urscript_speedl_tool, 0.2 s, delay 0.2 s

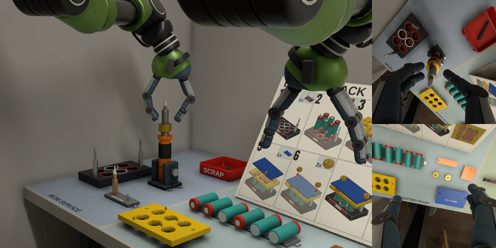R 194 176 725, 2 100 4, 87 0 -50, 126, tips 0 -75 146, 12 74 147, -12 74 147. L -43 204 1130, -9 100 0, 100 9 -2, 37, tips 0 27 145, 12 -27 146, -12 -26 147. Base. Camera 1178, 0 20 98, 100 -1 0

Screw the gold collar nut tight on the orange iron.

speedl(in_tool([0.000, 0.000, 0.000, 0.00, 0.00, 0.00]), a=5) # right
rq_move(0) # right
set_thumb([0.000, 0.000, 0.000]) # right
set_index([0.000, 0.000, 0.000]) # right
set_middle([0.000, 0.000, 0.000]) # right
speedl(in_tool([0.001, -0.001, 0.057, 0.00, 0.00, 0.00]), a=5) # left
rq_move(181) # left
set_thumb([0.000, 0.000, 0.000]) # left
set_index([0.000, 0.000, 0.000]) # left
set_middle([0.000, 0.000, 0.000]) # left
set_base([0.000, 0.000, 0.00])
